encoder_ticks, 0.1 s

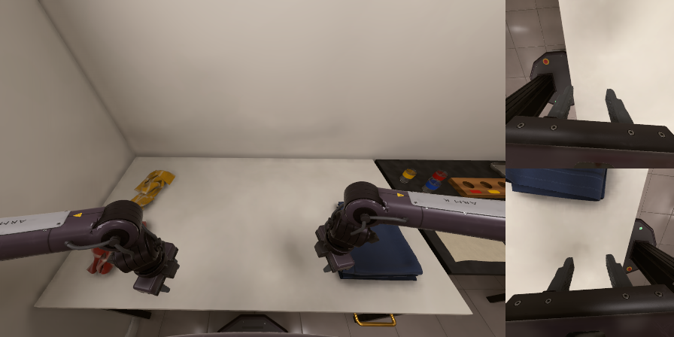R joints 86 61 -110 128 -72 -16 55, 327 -218 953, 0 0 -100, -98 -18 0, 50. L joints 93 69 -121 137 -69 -20 54, 276 243 951, 0 0 -100, 99 -17 0, 50. Torso joints 840. Base. Head 0 46. Camera 136 3 1552, 70 0 -72, 0 -100 0
3030,2737,793,3509,1227,1865,2679,50,3101,2833,668,3606,1268,1820,2662,50,840,0,0,2048,2049,2569

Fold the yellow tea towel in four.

3030,2740,793,3509,1228,1865,2676,50,3101,2830,668,3607,1267,1820,2667,50,840,3,43,2048,2049,2570
